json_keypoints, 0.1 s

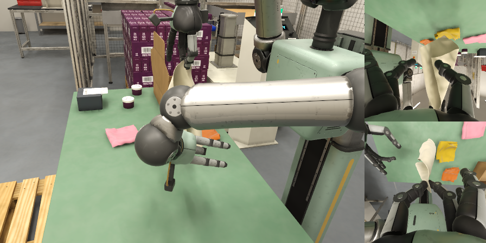R 495 11 381, -5 0 -100, 13 -99 -1, 0, tips 0 -3 144, 23 78 145, 0 9 149, -23 78 145. L 528 145 197, -46 -69 -56, 84 -55 -1, 40, tips 0 30 145, 23 -103 129, 0 -28 146, -23 -103 129. Base. Camera 708 689 587, -26 -84 -48, -96 27 4
{"right": {"points": [501.1, 11.0, 500.8, 493.7, 21.2, 381.0, 496.2, 1.4, 380.8], "thumb": [0.0, -2.9, 144.2], "index": [23.0, 77.6, 145.1], "middle": [0.0, 8.8, 148.9], "ring": [-23.0, 77.6, 145.3]}, "left": {"points": [583.0, 227.3, 264.6, 552.8, 128.3, 197.1, 502.9, 160.8, 197.9], "thumb": [0.0, 29.6, 144.9], "index": [23.0, -102.8, 129.1], "middle": [0.0, -27.6, 146.4], "ring": [-23.0, -102.7, 129.1]}, "base": [0.0, 0.0, 0.000]}

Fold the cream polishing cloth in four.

{"right": {"points": [503.9, 9.8, 500.0, 497.4, 19.8, 380.1, 498.3, -0.2, 380.1], "thumb": [0.0, 23.5, 126.6], "index": [23.0, 78.0, 145.5], "middle": [0.0, -36.0, 115.0], "ring": [-23.0, 77.3, 145.4]}, "left": {"points": [572.4, 236.3, 264.6, 551.6, 134.6, 197.2, 498.4, 162.7, 198.1], "thumb": [0.0, 29.7, 144.8], "index": [23.0, -102.7, 129.1], "middle": [0.0, -28.3, 146.3], "ring": [-23.0, -102.2, 129.2]}, "base": [0.1, -0.1, 0.000]}
